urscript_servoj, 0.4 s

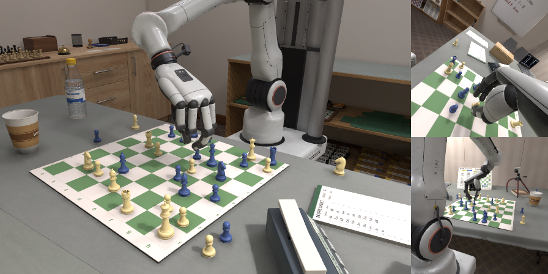R joints 10 7 105 11 91 -136, 514 54 86, 0 0 -100, 5 100 0, 22, tips 21 45 177, 34 88 178, 9 88 177, -14 57 93, -30 56 83. Torso joints 268. Base. Camera 1100 576 415, -71 -59 -38, -64 77 2
servoj([0.1680, 0.1178, 1.8370, 0.1857, 1.5927, -2.3674])
rq_move(214)
set_thumb([0.021, 0.045, 0.177])
set_index([0.034, 0.088, 0.178])
set_middle([0.009, 0.088, 0.177])
set_ring([-0.014, 0.057, 0.093])
set_little([-0.030, 0.056, 0.083])
set_torso([0.268])
set_base([0.000, 0.000, 0.0000])

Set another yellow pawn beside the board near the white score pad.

servoj([0.1267, 0.2070, 1.7509, 0.1862, 1.6053, -2.3892])
set_index([0.034, 0.088, 0.177])
set_ring([-0.015, 0.057, 0.093])
set_little([-0.030, 0.056, 0.085])
